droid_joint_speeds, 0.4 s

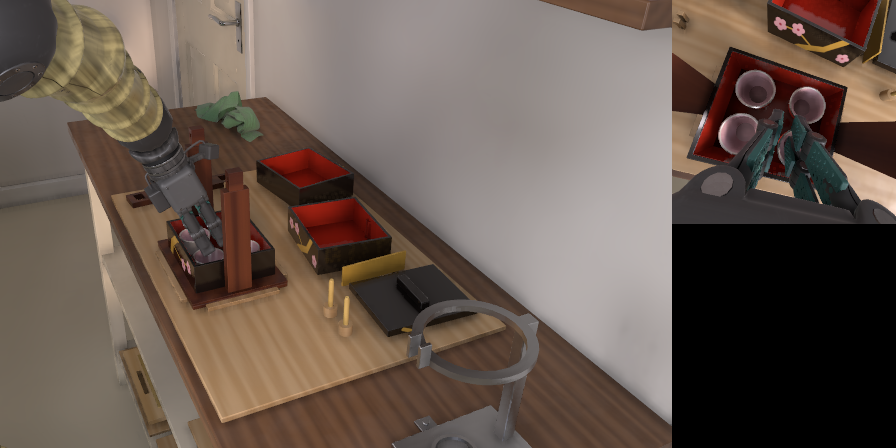R joints 141 23 55 128 -83 -52 82, 588 24 938, 38 8 -92, 23 -97 2, 14. Torso joints 476. Base. Camera 524 -967 1517, 23 84 -49, 97 -25 4

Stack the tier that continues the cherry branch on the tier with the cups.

[0.08, -0.04, 0.07, -0.21, 0.34, -0.21, 0.02, 0.80, 0.000, 0.000, 0.000, 0.000]
